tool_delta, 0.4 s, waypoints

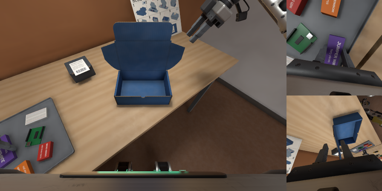R 194 224 449, -50 87 0, 0 0 -100, 40. L -519 458 57, 6 100 -6, -67 0 -74, 43. Base. Head 0 55. Camera 478, 0 82 57, 100 0 0

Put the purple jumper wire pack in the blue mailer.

R500500500 L503497475500500500490 B500500500 E500500
